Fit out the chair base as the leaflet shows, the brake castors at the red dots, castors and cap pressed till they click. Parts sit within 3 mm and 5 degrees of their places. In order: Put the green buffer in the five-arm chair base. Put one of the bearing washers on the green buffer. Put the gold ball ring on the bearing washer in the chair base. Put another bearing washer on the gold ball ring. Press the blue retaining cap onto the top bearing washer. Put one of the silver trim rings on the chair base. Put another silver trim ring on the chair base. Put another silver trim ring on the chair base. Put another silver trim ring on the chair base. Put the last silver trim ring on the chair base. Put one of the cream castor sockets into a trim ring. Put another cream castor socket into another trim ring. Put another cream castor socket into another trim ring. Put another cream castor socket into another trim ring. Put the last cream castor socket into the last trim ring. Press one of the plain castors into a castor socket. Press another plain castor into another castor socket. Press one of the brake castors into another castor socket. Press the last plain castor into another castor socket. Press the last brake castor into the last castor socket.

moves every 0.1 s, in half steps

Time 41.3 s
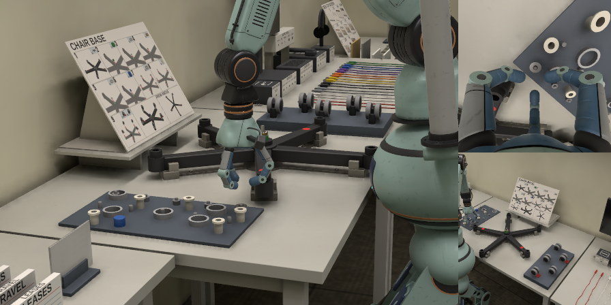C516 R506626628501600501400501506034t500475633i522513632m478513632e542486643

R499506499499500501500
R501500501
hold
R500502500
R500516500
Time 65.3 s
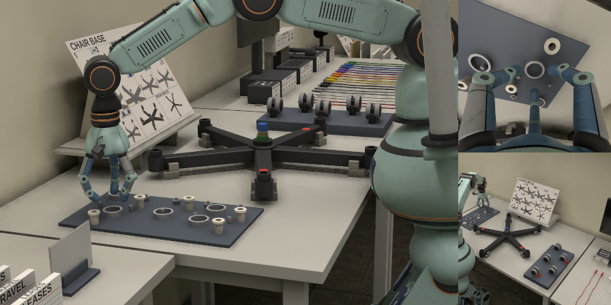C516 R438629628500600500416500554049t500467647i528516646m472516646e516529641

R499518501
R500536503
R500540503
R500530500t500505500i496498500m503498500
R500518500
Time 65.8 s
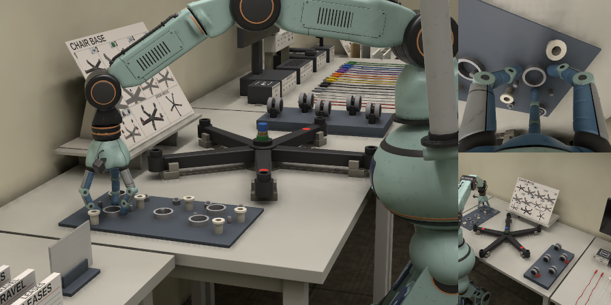C516 R438636628500600500416500554046t500469647i527515646m473516646e514534641

R500508500t500505500m503498500
Rt500505500i496498500m503498500
Rt500505500m503498500
Rt500505500i496498500m503498500
Rt500501500i499499500m501499500
R500498500t500504498i495497498m505497498
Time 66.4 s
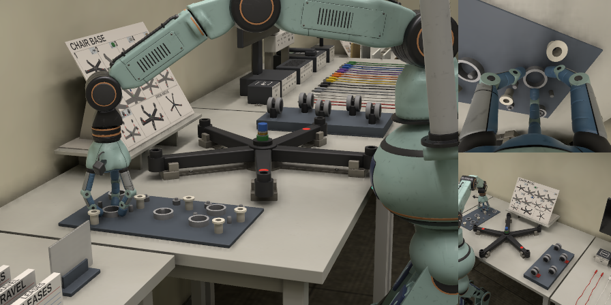C516 R438637628500600500416500554038t500474647i524514647m476514647e514535641

R500482500t500508496i490494496m510494496
R501462501t500509496i489493495m511494495
R504442510
R507434524500498500500m510494496
R515442552500496500500
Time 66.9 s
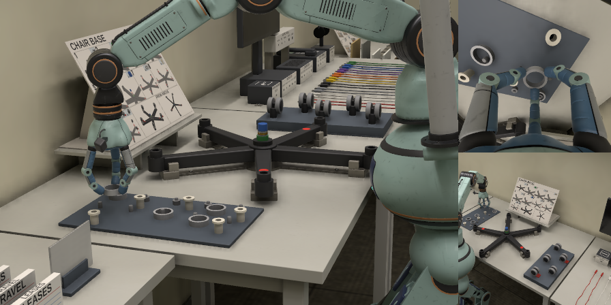C516 R439624632500600500415500553036t500475646i523513646m477514646e517526643

R525456579500496500500
R529472595500496500500
R530484599501496499500
R532492601500496497500
R530494602501496499500
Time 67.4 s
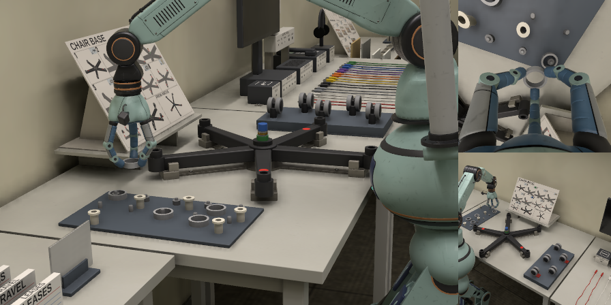C516 R447618658500600500413500550036t500475646i523513646m477514646e522512656

R530494602501496499500
R530494599500496500500
R532494603500496500500
R532496601501496499500
R530494602501496499500
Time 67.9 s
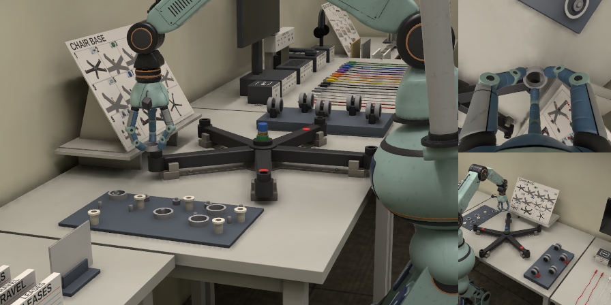C516 R456617685500600500411500546036t500475646i523513646m477514646e526506670

R532494601501496499500
R530494602500496500500
R529494601500496500500
R530494599501496499500
R530496599501496499500
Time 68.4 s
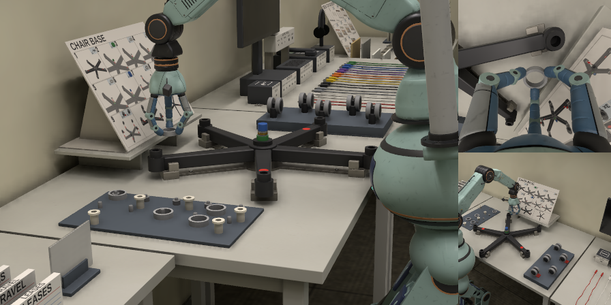C516 R464615713500600500410500543036t500475646i523513646m477514646e531505683

R532496601500496500500
R532494601500496500500
R530494602501496499500
R530496602501496499500i489495495m509493496
R530494602500496500500
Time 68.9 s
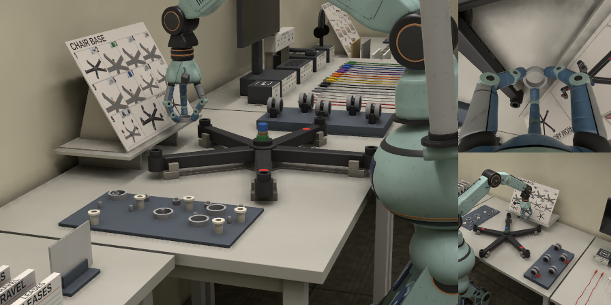C516 R473614741501600500408501539036t500475646i523513646m477513646e535509697

R532494601500496500500
R532496601501496499500
R530500602501496499500t500505498i494496498m506496498
R528508596501496501500
R525516585501496501500m507497498
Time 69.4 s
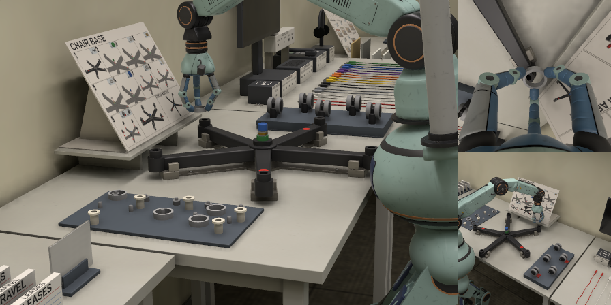C516 R481614768501600500407501536037t500475646i523513646m476513646e539519710

R519522560
R510526533500498500500
R504518513t500507498i492496497m508495497
hold
hold
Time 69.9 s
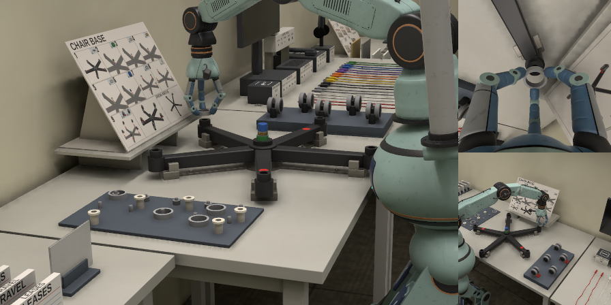C516 R483618774501600499406501534036t500475646i523514646m476513646e540527716

Rt500506498i492495497
R499502499
R500508494501500499500
R503514489
R503512489
R501508493
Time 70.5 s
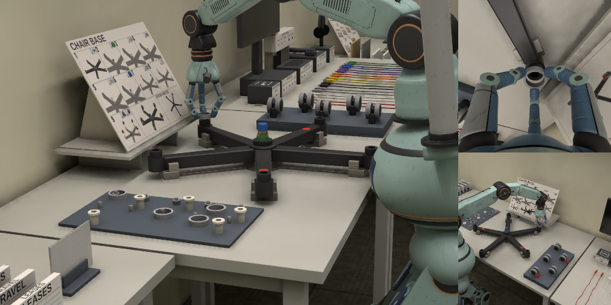C516 R483620772502600500406501534036t500475646i523514646m476513646e540526715

R501508499
R500508500
R500512500
R500516500
R500516500
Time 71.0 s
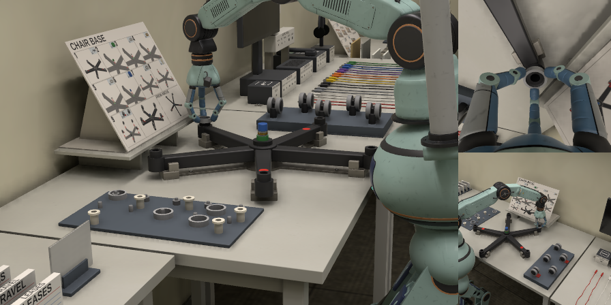C516 R484623772502600500406501534036t500475646i523514646m476513646e539527715

R499514501
R499508501
hold
hold
Rt500503499i496497499m504498499
Rt500499500i499500500m501500500
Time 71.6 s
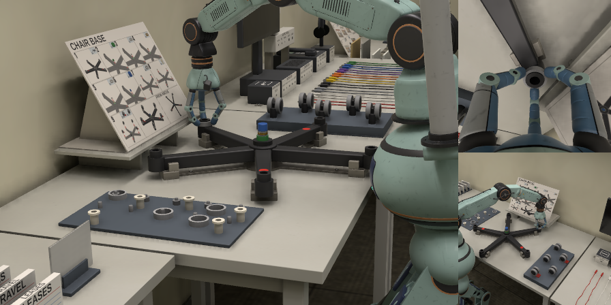C516 R483625772502600500406501534037t500475646i523513646m476513646e539529715

Rt500498500i502501500m498501500
Rt500496500i503502500m496502500
hold
Rt500497500m498501500
Rt500498500
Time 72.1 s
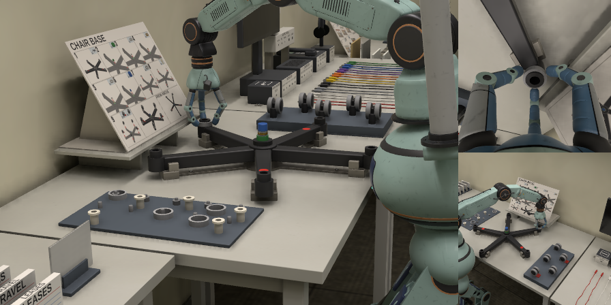C516 R483625772502600500406501534045t500470647i526515646m473516646e539529715

Rt500498500
R500490500t500497500i502501500m499501500
R500472500t500498500
R497460489
R490460473
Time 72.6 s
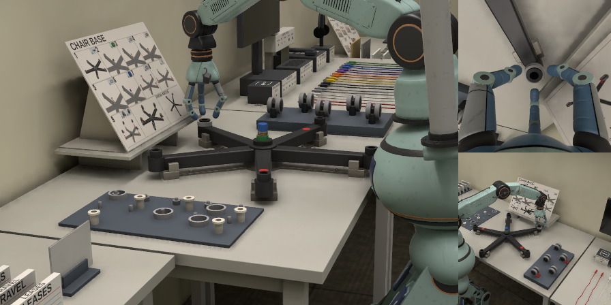C516 R483619770501600500406501534049t500467647i528516646m472516646e540525714

R479468450
R471480425
R464488406500500500500
R461494401
R461496401
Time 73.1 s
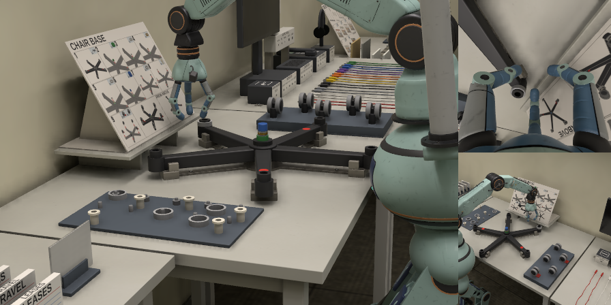C516 R474615748501600501406501534049t500467647i528516646m472516646e536514703

R460498399
R461500401
R460500399
R460498399
R461498398499502501500
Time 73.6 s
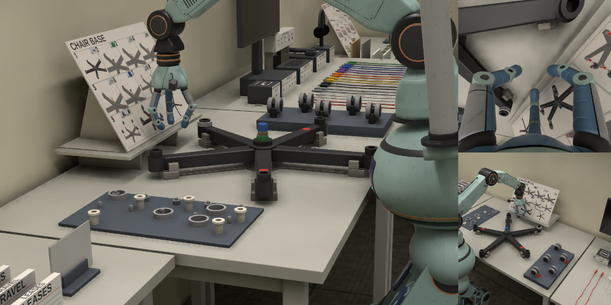C516 R463614721501600501406501535049t500467647i528516646m472516646e531509689

R461500401
R460498399
R460498399
R460500399
R461500401
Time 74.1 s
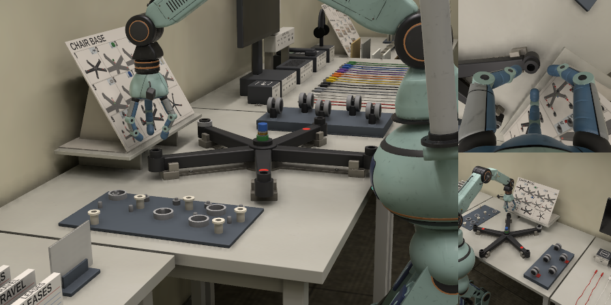C516 R452614693501600500406501535049t500467647i528516646m472516646e526509676

R460500399
R460498399
R461502401
R463510405
R463524408
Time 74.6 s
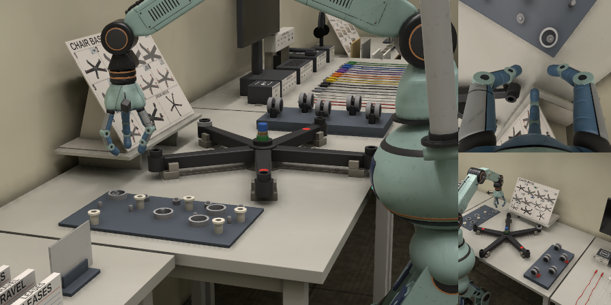C516 R442616667501600500406501535049t500467647i528516646m472516646e521515663

R469544421
R476564439500500503500
R485566462
R492554483
R496534496
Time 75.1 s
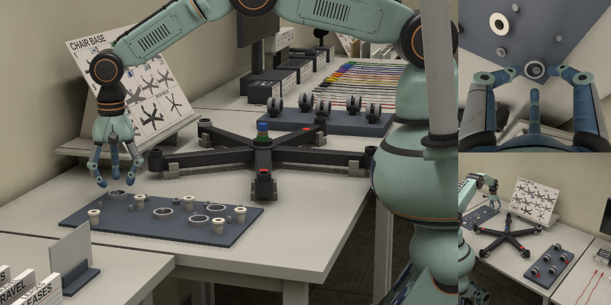C516 R437630655500600500407500535049t500467647i528516646m472516646e515528655

R500516500
hold
hold
hold
R500512500
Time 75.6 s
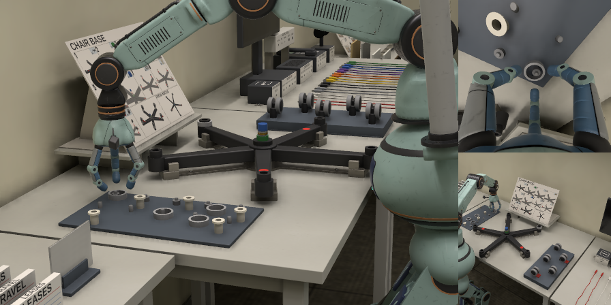C516 R437631655500600500406500535049t500467647i528516646m472516646e515529655

R501524499
R501526499
R500520500t500505500i496498500m504498500
R500512500
R500506500t500505500
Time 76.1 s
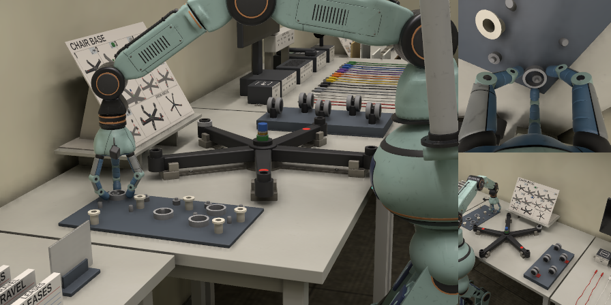C516 R437637655500600500406500535042t500472647i525515646m475515646e514533655

Rt500505500i496498500m504498500
Rt500505500i496498500m504498500
Rt500501500i500499500m500499500
Rt500503498i496497498m504497498
R500498500t500507497i492495496m508495496
R500484500t500509496i489494495m511493495
R500466500t500509497
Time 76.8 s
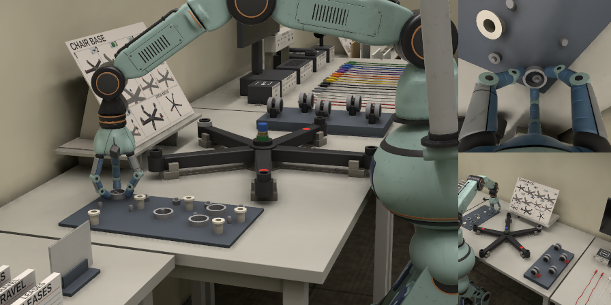C516 R437635655500600500406500535038t500474646i523513646m477514646e514532655

R500448500m510494496
R500436503
R507442518
R515454535499502499500
R526466558
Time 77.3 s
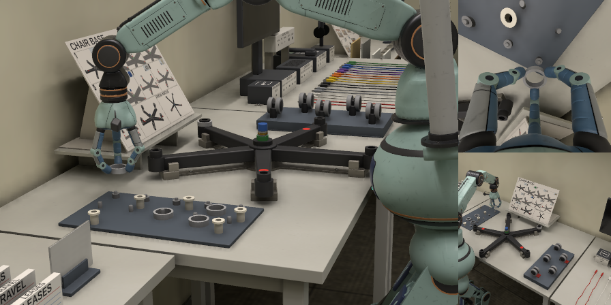C516 R438622657499600500407499536037t500474646i523513646m476513646e518521658

R533472577
R536476588
R537480589
R536484588
R537488589501502499500
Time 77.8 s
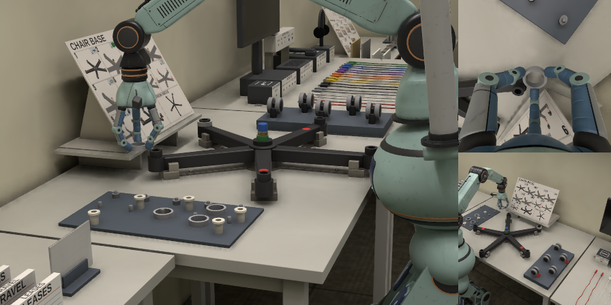C516 R448615681500600499407500536037t500474646i523514646m476513646e524510669

R536498582
R531506574
R522516551
R511522528
R504516510
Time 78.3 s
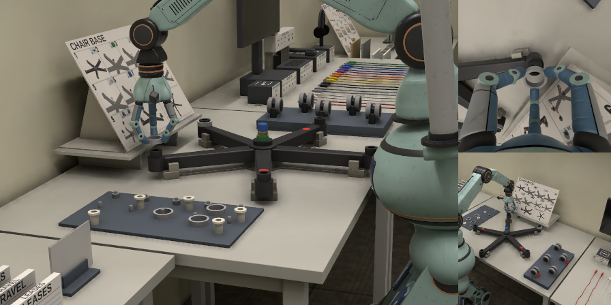C516 R455617697500600500407500537037t500474646i523514646m476513646e526509677

R500506503
hold
hold
R500506494500500497500
R500514489
R501514490
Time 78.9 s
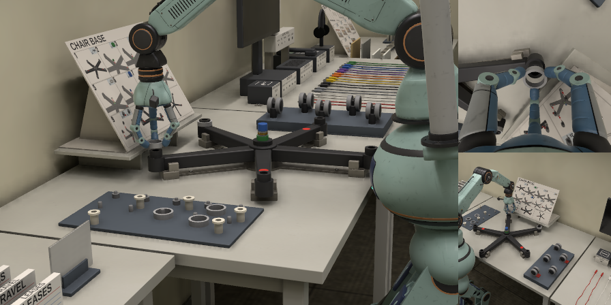C516 R455620697502600500407501537037t500474646i523514646m476513646e525511677

R501508496
R501508499
R500510500i491494497m511495496
R499512499
R500516500
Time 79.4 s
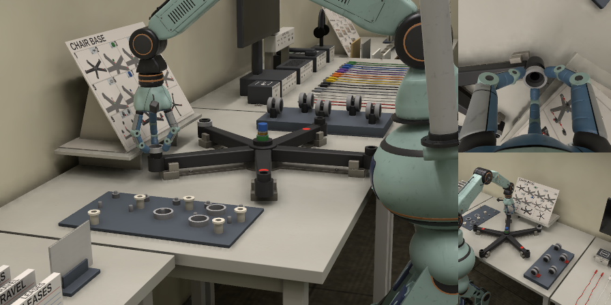C516 R455622696502600500407501537037t500474646i524513646m477514646e525512677

R500516500
R500514500i489495496m510494496
hold
hold
R500500500
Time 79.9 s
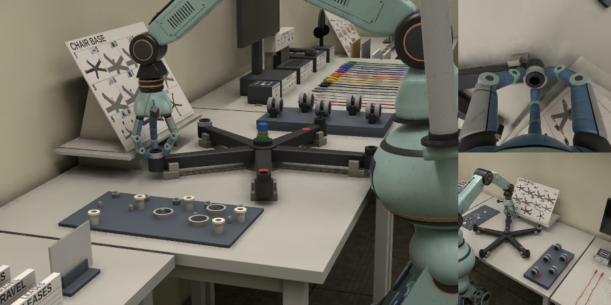C516 R455625696501600500407501537037t500475646i524514646m477514646e524513677

hold
Rt500506498i492496497m507495497
Rt500502499i497498499m502498499
Rt500499500i501501500m499501500
Rt500497500i503502500m498502500
Rt500497500m498502500
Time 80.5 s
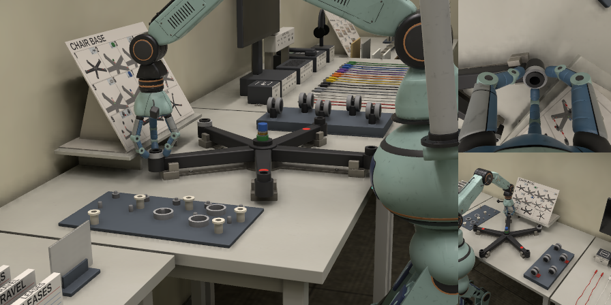C516 R455625696501600500407501537041t500473646i525515646m475515646e524513677

Ri502501500
R500498500t500498500i501500500m499500500
R500482500t500498500
R500464500t500497500i502501500m498500500
R500456500
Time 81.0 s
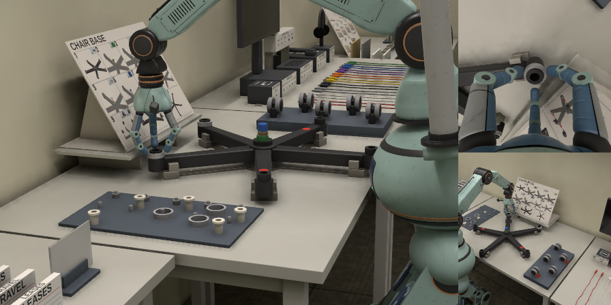C516 R455623696501600500407501537045t500470646i527515646m474516646e525511677

R501460499
R500476500
R500492500
hold
hold
B498502500
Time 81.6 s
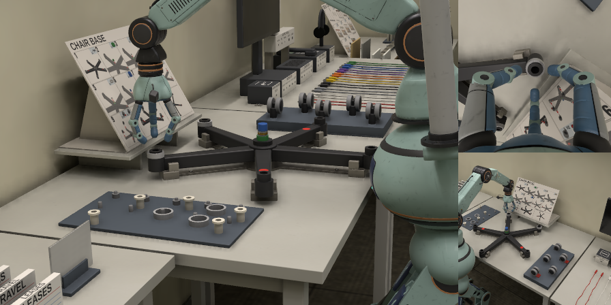C516 R456616696501600500407501537049t500468646i529516646m472516646e527508676

B493507500
B487514500
B480521500
B474526500
B470530500
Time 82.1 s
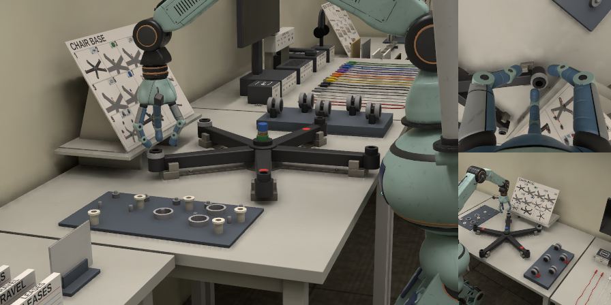C516 R460616685502600500407502537049t500468646i529516646m472516646e531508666

B467533501
B467534501
B469532500
B472529500
B477524500
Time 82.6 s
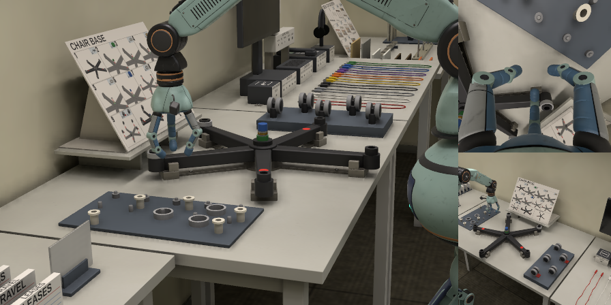C516 R469616664501600500407501537049t500468646i529516646m472516646e541508643

B482519500
B489512500
B495505500
hold
hold
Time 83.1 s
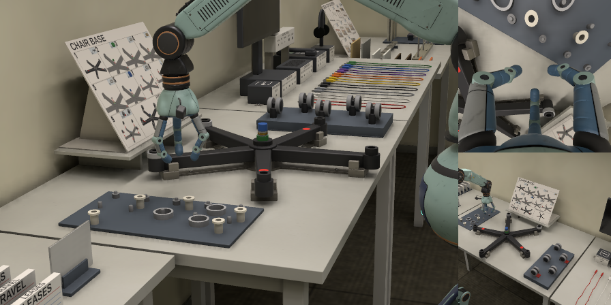C516 R473616655501600500407501537049t500468646i529516646m472516646e544508636

hold
hold
R497506483
R493514467
R486522446
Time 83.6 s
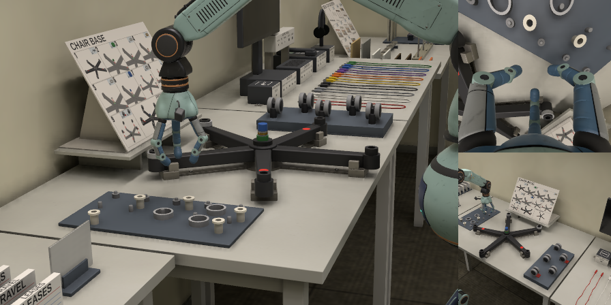C516 R473617652502600500407501537049t500468646i529516646m472516646e544509634

R484528429
R481532418500498503500
R481536412
R481536418
R484534426
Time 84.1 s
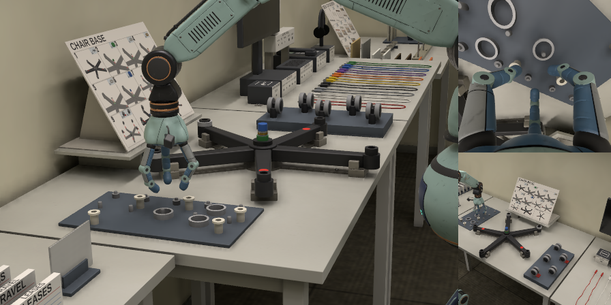C516 R468626631501600500407501536049t500468646i529516646m472516646e539514624

R489530446
R492524466500498503500
R496512484
hold
R500500500
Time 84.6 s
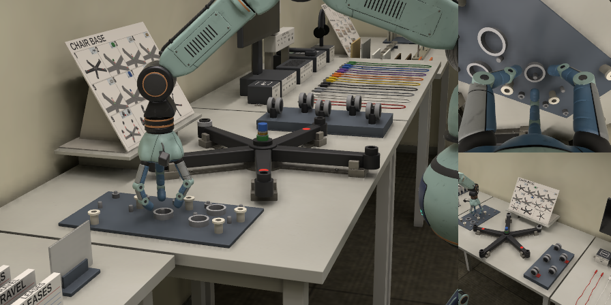C516 R466631622500600500406499535049t500468646i529516646m472516646e537518620

hold
hold
hold
R500512503
R500524506
R499526504
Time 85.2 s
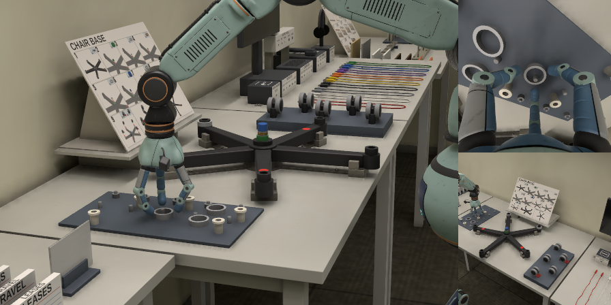C516 R466634623500600500406500535049t500468646i529516646m472516646e536519620

R499520501t500504500i496498500m503498500
R500512500
R500506500t500504500
Rt500504500i496498500m503498500
Rt500504500i496498500m503498500
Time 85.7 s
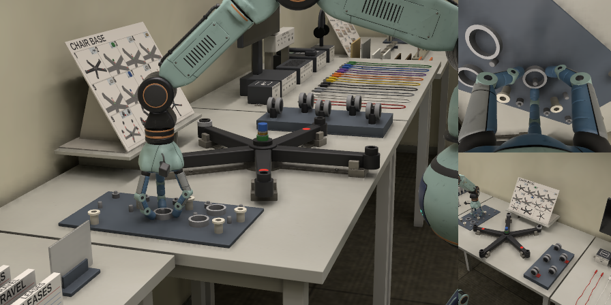C516 R465637623500600500406499535040t500473646i524514646m476514646e535522620

Rt500504500i496498500
Rt500501500i499499500m501500500
R500496500t500503498i495497498m505497498
R500482500t500507497i491494496m509495496
R500462500t500509497i489493495m511494496
R500442500500502500500m510494496
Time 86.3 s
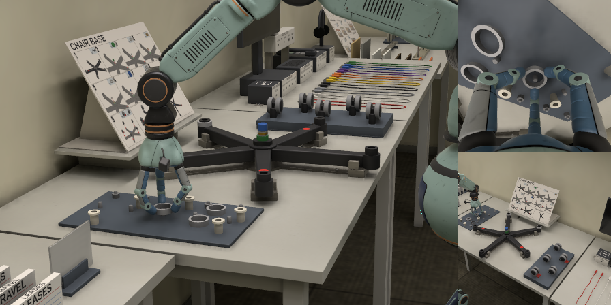C516 R465633623499600500406499535036t500474646i523513646m477513646e536519620

R504434504499506499500i490494496
R517442523499506499500
R531456545501506499500
R545468568501506499500
R555474581500506500500
